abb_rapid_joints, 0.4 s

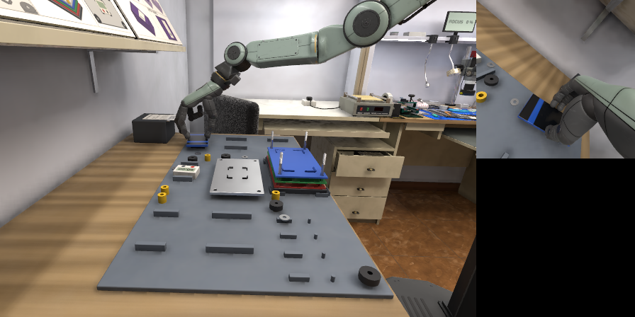R joints 13 43 39 20 -49 -33, 824 -95 45, 1 0 -100, 98 21 1, 44, tips 17 25 148, 31 86 150, 9 90 150, -14 51 68. Torso joints 709. Base. Camera 569 716 281, 14 -92 -36, -99 -16 3
MoveAbsJ [12.6,43.5,39.1,19.7,-49.1,-33.3], vmax, fine, tool0;
g_MoveTo 43.8;
Set_thumb [17.5,24.9,148.4];
Set_index [31.2,85.8,149.9];
Set_middle [8.7,89.8,150.2];
Set_ring [-13.5,50.6,67.7];
Set_torso [708.6];
Set_base [0.0,0.0,0.0];

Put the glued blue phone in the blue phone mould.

MoveAbsJ [12.3,39.6,51.8,17.4,-57.4,-29.4], vmax, fine, tool0;
g_MoveTo 29.2;
Set_thumb [21.9,50.1,142.1];
Set_index [29.6,73.0,147.0];
Set_middle [7.9,75.1,146.1];
Set_ring [-13.5,50.7,67.6];
